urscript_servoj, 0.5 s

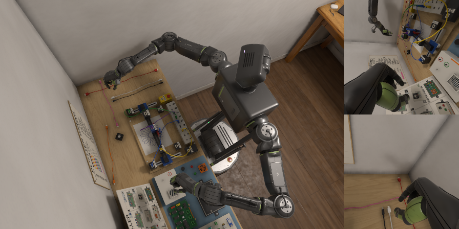R joints 67 61 -64 81 52 -64 64, 606 -440 144, 14 16 -98, 79 -61 1, 7, tips 15 31 124, 15 62 126, 6 43 74, -10 40 66, -22 39 59. L joints 85 72 -78 110 103 -44 -71, 518 248 245, 67 0 -75, 0 100 0, 11, tips 15 -28 124, 15 -66 126, 6 -43 74, -10 -40 66, -21 -39 59. Torso joints 464. Base. Camera 608 332 1424, -19 -33 -92, -91 42 3
servoj([1.1727, 1.0642, -1.1142, 1.4185, 0.9037, -1.1226, 1.1252]) # right
rq_move(236) # right
set_thumb([0.015, 0.031, 0.124]) # right
set_index([0.015, 0.062, 0.126]) # right
set_middle([0.006, 0.043, 0.074]) # right
set_ring([-0.010, 0.040, 0.066]) # right
set_little([-0.022, 0.039, 0.059]) # right
servoj([1.4797, 1.2642, -1.3658, 1.9258, 1.8044, -0.7729, -1.2469]) # left
rq_move(225) # left
set_thumb([0.015, -0.028, 0.124]) # left
set_index([0.015, -0.066, 0.126]) # left
set_middle([0.006, -0.043, 0.074]) # left
set_ring([-0.010, -0.040, 0.066]) # left
set_little([-0.021, -0.039, 0.059]) # left
set_torso([0.464])
set_base([0.000, 0.000, 0.0000])

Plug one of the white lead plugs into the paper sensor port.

servoj([1.0590, 1.0795, -1.1079, 1.5744, 0.6211, -1.2266, 1.8803]) # right
rq_move(235) # right
set_thumb([0.015, 0.030, 0.125]) # right
set_index([0.015, 0.063, 0.126]) # right
set_ring([-0.010, 0.040, 0.067]) # right
set_little([-0.021, 0.039, 0.059]) # right
servoj([1.4796, 1.2633, -1.3658, 1.9250, 1.8042, -0.7730, -1.2471]) # left
rq_move(224) # left
set_thumb([0.015, -0.029, 0.124]) # left
set_middle([0.006, -0.044, 0.074]) # left
set_little([-0.021, -0.040, 0.059]) # left
